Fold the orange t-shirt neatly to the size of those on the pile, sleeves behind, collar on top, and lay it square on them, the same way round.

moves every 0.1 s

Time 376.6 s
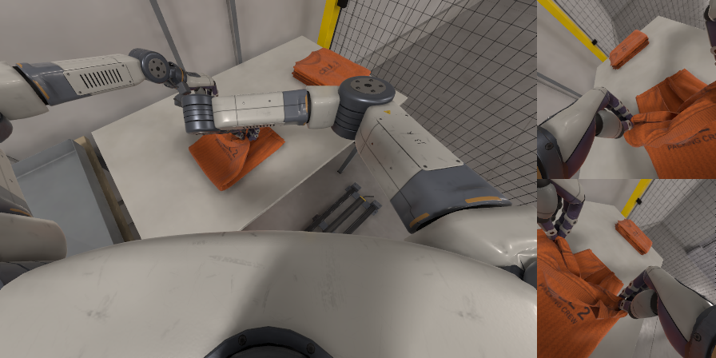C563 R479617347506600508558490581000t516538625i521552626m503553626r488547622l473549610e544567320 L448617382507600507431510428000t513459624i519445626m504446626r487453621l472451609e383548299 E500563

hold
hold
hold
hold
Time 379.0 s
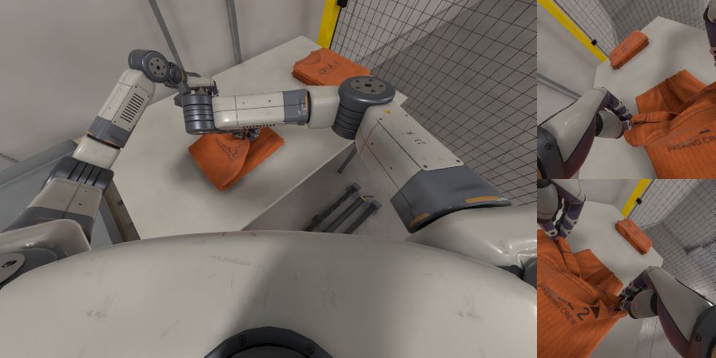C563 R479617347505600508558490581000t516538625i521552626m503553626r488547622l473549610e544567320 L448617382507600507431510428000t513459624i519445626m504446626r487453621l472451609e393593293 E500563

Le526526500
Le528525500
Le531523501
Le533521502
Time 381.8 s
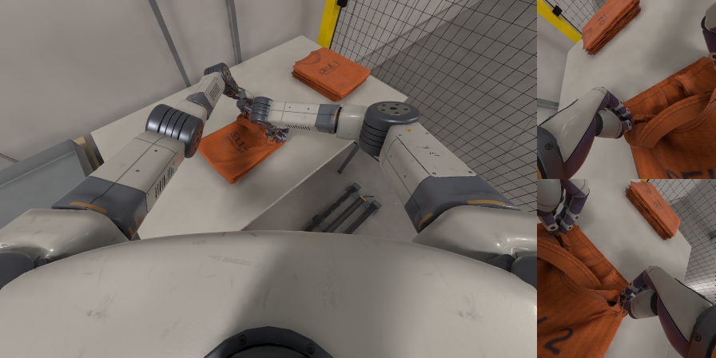C564 R503651372494599490558512581000t516538625i521552626m503552626r488547622l473549610e563579317 L473651407492599491431488429000t513459624i519445626m504446626r487453621l472451609e447581317 E500563

Le508486504
hold
hold
hold
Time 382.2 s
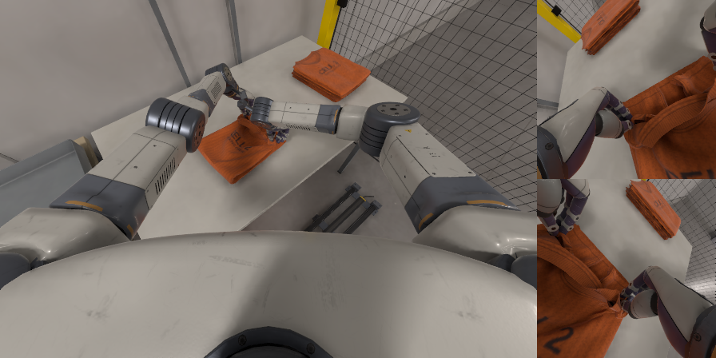C563 R504651372493599490558512581000t516538625i521552626m503552626r488547622l473549610e564579317 L474651407492599491431488429000t513459624i519445626m504446626r487453621l472451609e449577319 E500563

hold
hold
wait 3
R500501500 Le503492502
Rt503532485i498481492m502492496r500502500l499502500 L500501500t505471486i501517493m500508496r500497501l500497500e506485503
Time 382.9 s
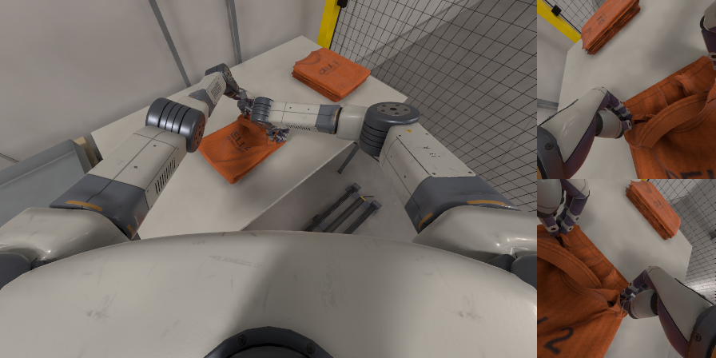C563 R504651372493599490558512581000t516538625i521552626m503552626r488547622l473549610e563579317 L473651407491599491431488429000t513459624i519445626m504446626r487453621l472451609e450576319 E500563

R500502500t501514494i499496497m501502498r499511501l499506500 Lt503490495i502504497m500499498r500492501l499490501e506488502
Rt500495499i500508500m501511500r500515501l499513500 Lt502508499i502492499m500490499r500488500l500484500
Rt499490499i500513499m500512499r500515500l500514500 Lt501513500i502490500m501489500r500484501e497506498
R500501500t499487500i500513499m500511500r500510499l500509500 L500500500t501516501i501490500m500490501r500489500l501494499e493514496
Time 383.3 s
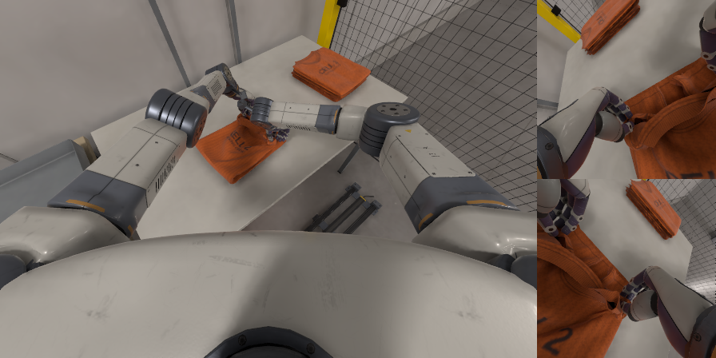C563 R503651372493599490558512581010t515535624i521559626m504562625r487561623l472561610e563579317 L474651407491599491431488429010t515464623i521439625m504438625r487441622l472437610e451574319 E500563

R500502500t499491500i500508499m500505500r500505499l501507500 L500502499t500509501i500495500m500496500r500493500l501495500e493515496
Rt500497500i500502500m500501500 L500502499t500503500i500499500m500499500
Rt500501500m500499500 Lt500499500l500497500
hold
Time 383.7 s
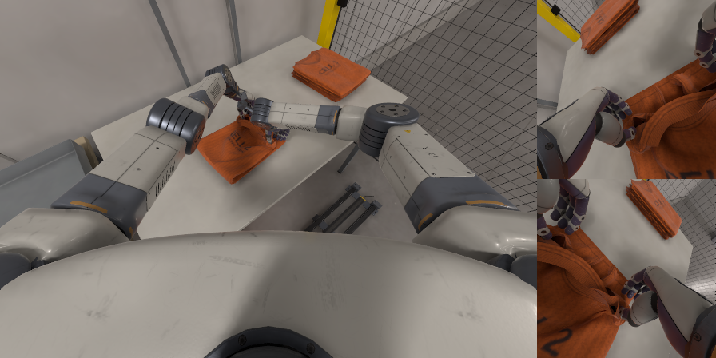C563 R504652372493599490558512581023t515528624i521566625m504566625r487566622l473568610e563579317 L473652407491599491431488429023t515472624i521434625m504434625r487434622l473432609e449578318 E500563

Ri500499500
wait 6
B501499500
hold
B501499500
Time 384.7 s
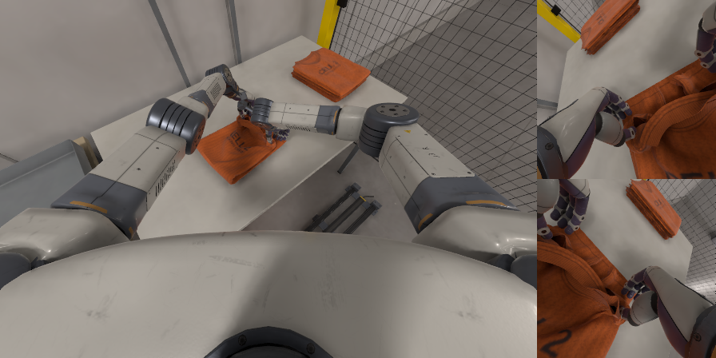C563 R504652372493599490558512581022t515528624i521565625m504566625r487566622l473568610e563579317 L473652407491599491431488429022t515472624i521434625m504434625r487434622l472432609e449578318 E500563

B501498500
B502498500
B503498500
B502497500
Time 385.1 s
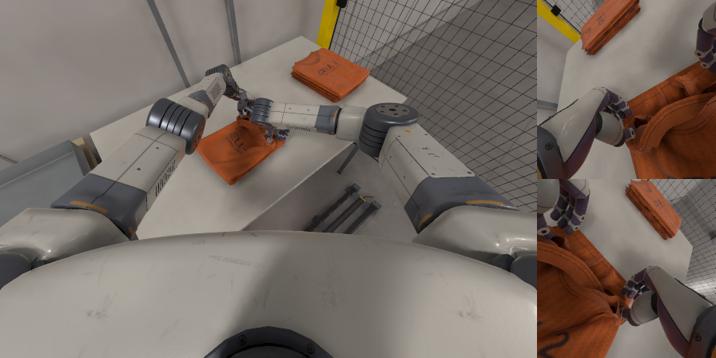C563 R504652372493599490558512581022t515528624i521565625m504566625r487566622l473568610e563579317 L474652407492599491431488429022t515472624i521434625m504434625r487434622l472432609e449578318 E500563

B502497500
B503497500
B503497500
B503496500
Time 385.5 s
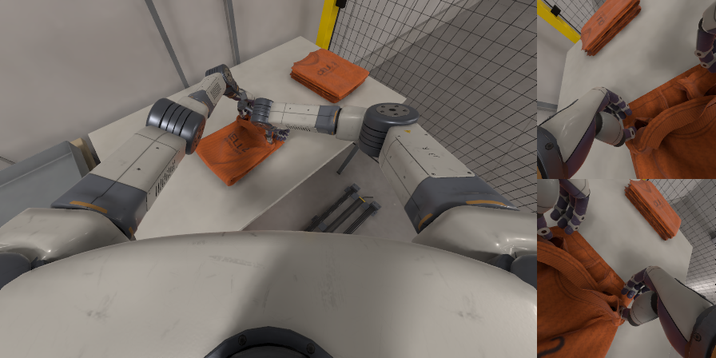C563 R504652372493599490558512581022t515528624i521565625m504566625r487566622l473568610e563579317 L473652407492599491431488429022t515472624i521434625m504434625r487434622l472432609e449578318 E500563

B503496500
B503496500
B503496500
B503496500
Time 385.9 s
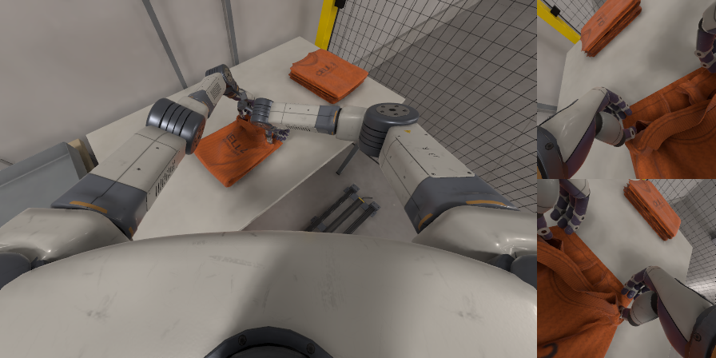C563 R504652372493599490558512581022t515528624i521565625m504566625r487566622l473568610e563579317 L473652407491599491431488429023t515472624i521434625m504434625r487434622l472432609e449578318 E500563

B503496500
B504496500
B504496500
B503495500
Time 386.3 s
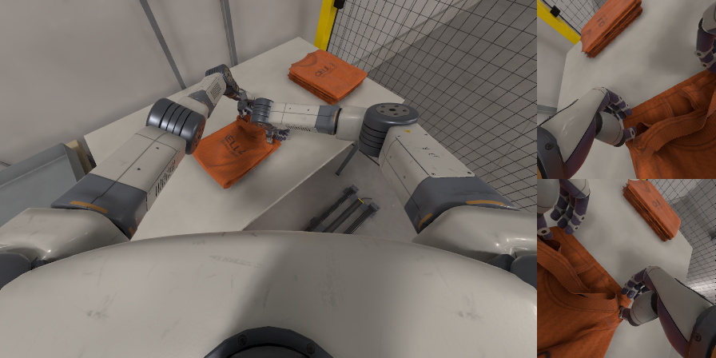C564 R504652372493599490558512581022t515528624i521565625m504566625r487566622l473568610e563579317 L474652406492599491431488429023t515472624i521434625m504434625r487434622l472432609e449578318 E500563

B503495500
B504496500
B504496500
B503496500
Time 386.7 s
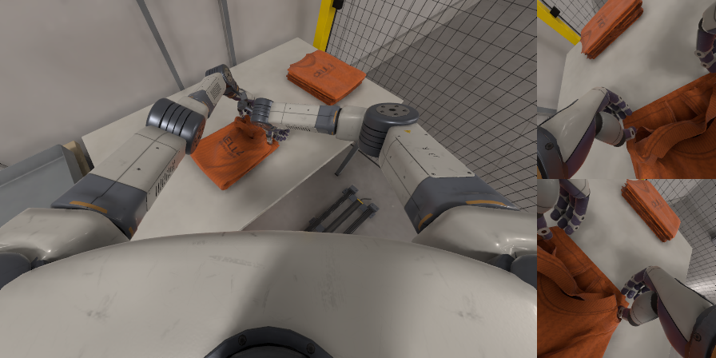C564 R504652372493599490558512581022t515528624i521565625m504566625r487566622l473568610e563579317 L474652407492599491431488429023t515472624i521434625m504434625r487434622l472432609e449578318 E500563

B503496500
B503496500
B503496500
B503497500
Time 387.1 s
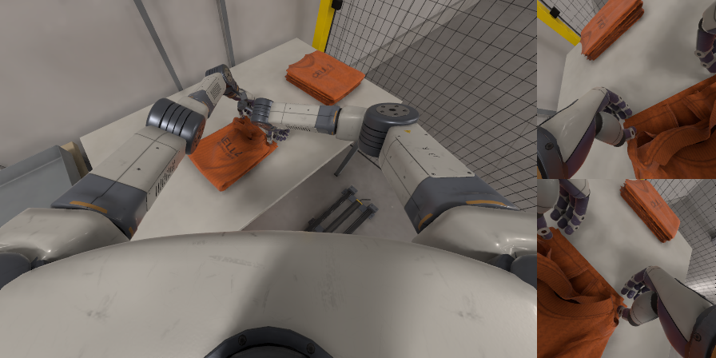C563 R504652372493599490558512581022t515528624i521565625m504566625r487566622l473568610e563579317 L473652407491599491431488429023t515472624i521434625m504434625r487434622l472432609e449578318 E500563

B503497500
B503497500
B502497500
B502497500
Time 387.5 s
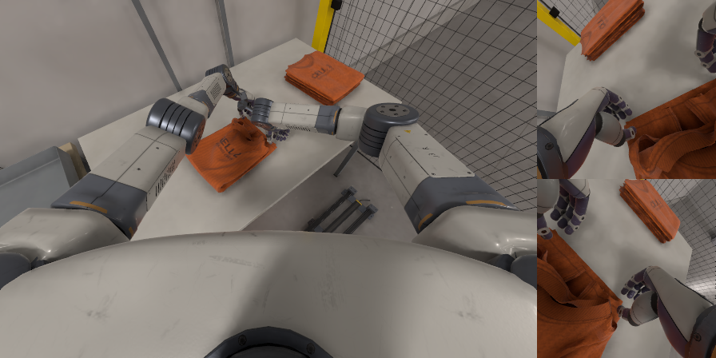C564 R504652372493599490558512581022t515528624i521565625m504566625r487566622l473568610e563579317 L474652406492599491431488429023t515472624i521434625m504434625r487434622l472432609e449578318 E500563

B502498500
B502498500
B501498500
B501498500
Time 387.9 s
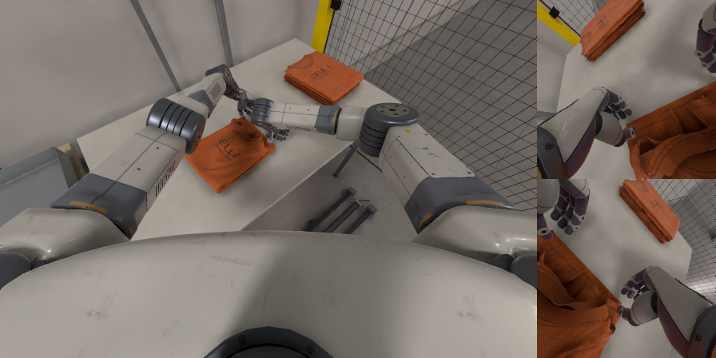C564 R504652372493599490558512581022t515528624i521565625m504566625r487566622l473568610e563579317 L474652406492599491431488429023t515472624i521434625m504434625r487434622l472432609e449578318 E500563

hold
B501499500
hold
B501499500
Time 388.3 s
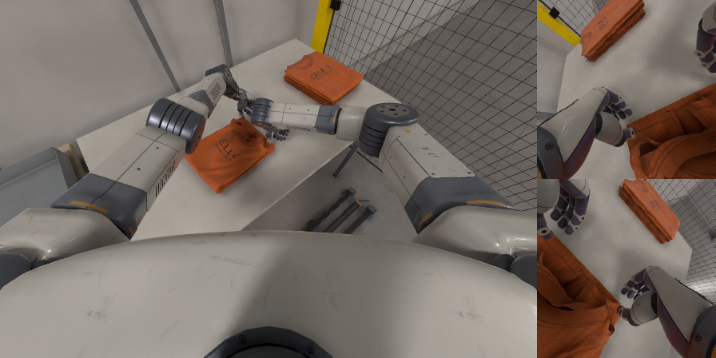C563 R504652372493599490558512581022t515528624i521565625m504566625r487566622l473568610e563579317 L474652407492599491431488429023t515472624i521434625m504434625r487434622l472432609e449578318 E500563

B505494500
B511486500
B514483500
B510489500
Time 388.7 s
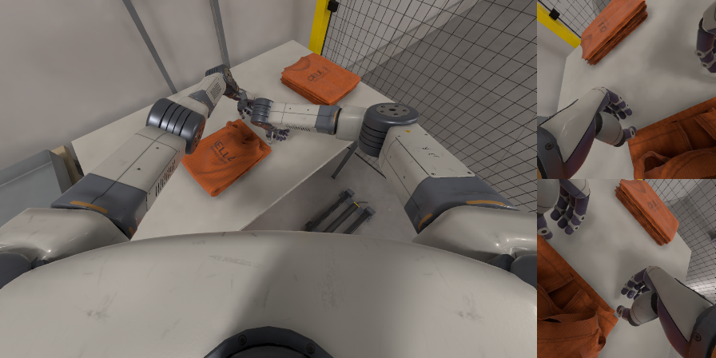C563 R503652372493599490558512581022t515528624i521565625m504566625r487566622l473568610e562579316 L473652407491599491431488429022t515472624i521434625m504434625r487434622l472432609e448578318 E500563

hold
hold
hold
hold
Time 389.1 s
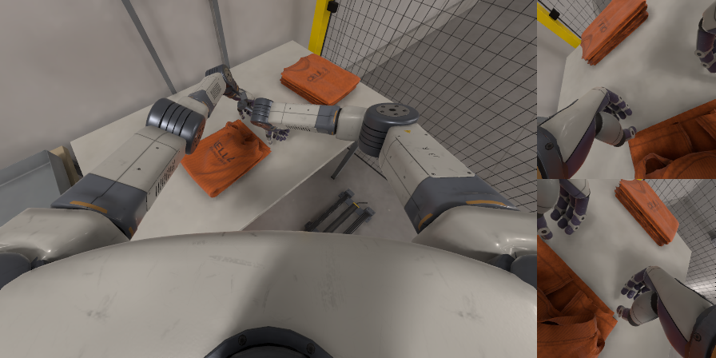C563 R504652372493599491558512581022t515528624i521565625m504566625r487566622l473568610e564579318 L474651407492599492431488429022t515472624i521434625m504434625r487434622l472432609e450578319 E500563

hold
hold
hold
hold
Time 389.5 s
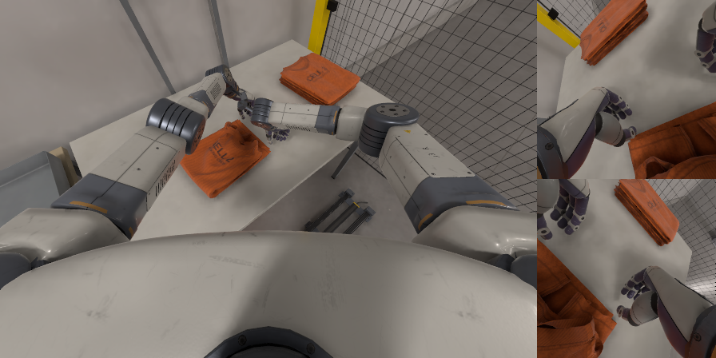C564 R504652372493599490558512581022t515528624i521565625m504566625r487566622l473568610e563579317 L473652406491599491431488429022t515472624i521434625m504434625r487434622l472432609e449578318 E500563

hold
hold
R499490499t500504500i500495500m500495500r500495500l500495500 L500492501t500495500i500505500m500505500r500505500l500505500
R496479497501500499500 L499482499501500499500
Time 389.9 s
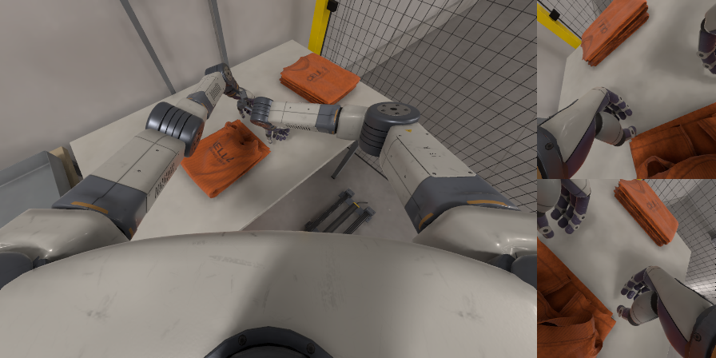C564 R503650371493599490558512581018t515530624i521563625m504563625r487564622l473565610e563578317 L473649407492599491431488428018t515469624i521437626m504437625r487436622l472434609e447580317 E500563

R492473495i500495500m500495500r500495500l500494500 L496478496i500506500m500505500r500506500l500505500
R489476491501500499500t500503500i500495500m500495500r500495500l500494500 L495480494501500499500t500496500i500506500m500505500r500506500l500505500
R484480487t500503500i500495500m500495500r500495500l500494500 L491483492t500496500i500506500m500505500r500506500l500505500
R478484483t500503500i500495500m500495500r500495500l500494499 L487487488t500496500i500506500m500505500r500506500l500505500
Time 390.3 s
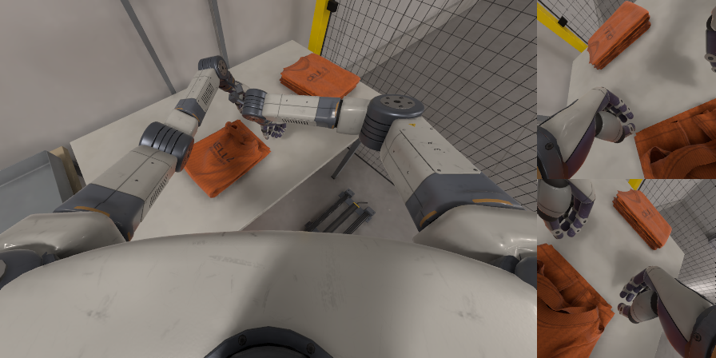C563 R498640368494599492558510581008t515534624i521557626m504557625r487557622l473558610e562575319 L471642404492599493431490428006t515464624i521444626m504443625r487444622l472441609e439589314 E500563

R469488477t500504500i500495500m500495500r500495500l500494499e479495503 L478489482t500496500i500506500m500505500r500506500l500505500
R462490471t500504500i500494500m500495500r500495500 L471491476t500496500i500505500m500505500l500505500
R460493470t500504500m500495500r500496500l500498500 L468494473t500496500m500505500l500504500
R461496471t500504501m500497500 L470497473t500495500
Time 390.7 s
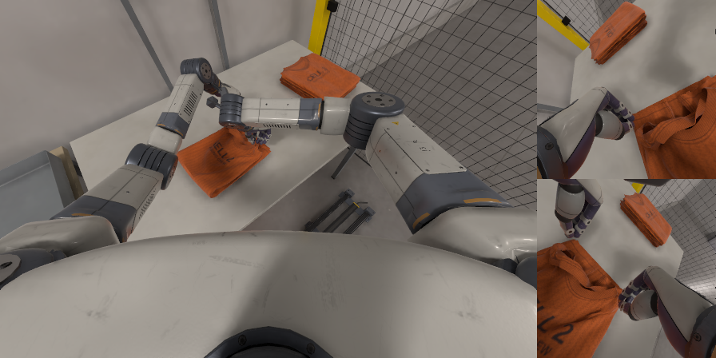C563 R484636357494599492558510581000t515538624i521551626m504551625r487552622l472553609e553574319 L460638395493600493431490428000t515460625i521448626m504449626r487449622l472446609e427599306 E500563

R463502473t500504501 L472501474t500494498i499505498m500502499
R464506474t500504500e467505495 L471505474t501486495i499509497m500504498
R465508475t501509497i500495498m500498499 L471507475t501488495i499508497m500503498
R466509477t501513494i499492497m500497498 L472509476t501493498i499505498m500502499
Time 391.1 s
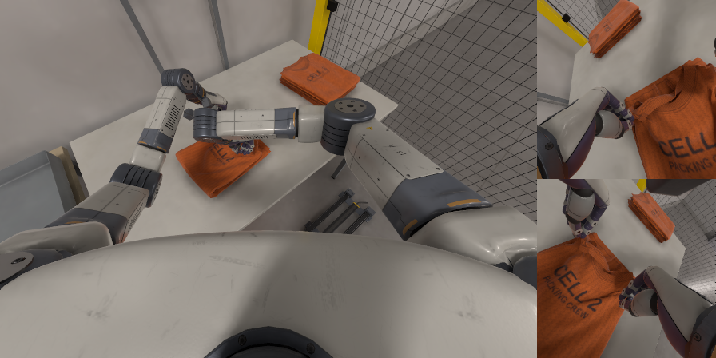C564 R469638346494599492558510581000t515542625i521551626m504550625r487551622l472553609e540576317 L448640384493600493431490428000t515457624i521449626m504451625r487449622l472447609e415606296 E500563

R471511481t502514494i499491496m500496498 L477510479t501498499i499503499m501500500
R478512486t501510496i499493497m500498499 L483512484i500503499m501500500
R483514491t501502499i500497499m501500500e483516488 L488515488i500503499m500501500
R485517492t501501499e485518487 L491519491m499501500
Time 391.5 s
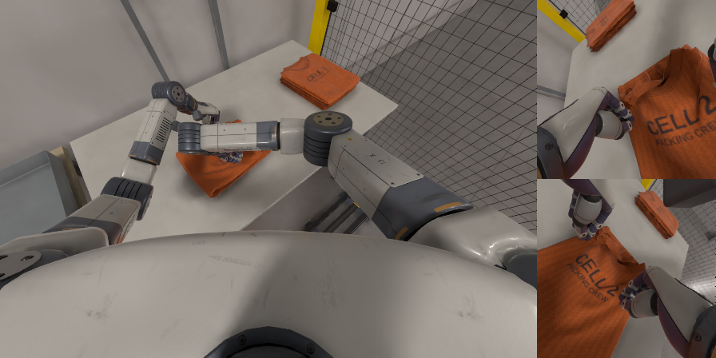C563 R460644341494599491558510581000t514542624i521551626m504550625r487551622l472553609e530581313 L441646378493599493431490428000t515459624i521449626m504450625r487449622l472447609e409610289 E500563

R488517494i500497499 L493518493
R491514496 L495516495
R497511500 L499511499
R502508504e502507497 L504507503
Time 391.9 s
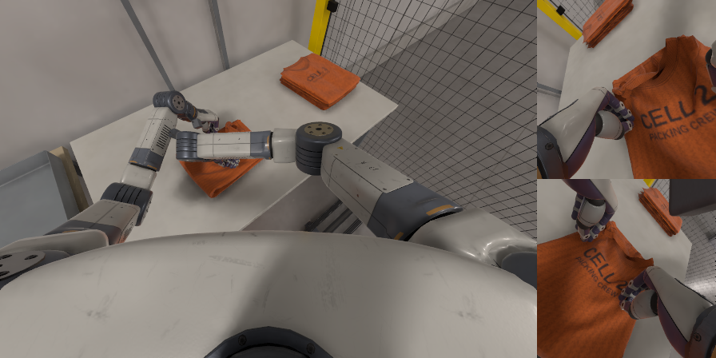C563 R457649340494599491558510581000t515541624i522551626m505550625r487551622l472553609e526585310 L440651377493599493431490428000t515459624i521449626m504451625r487449622l472447609e408612286 E500563

R508505508e507509498 L509504507
R513504511e511508500 L512503510t500497499
R515503513 L515502512
R516503514t501505499i499496499m500497500r500498500l500499500 L517502513
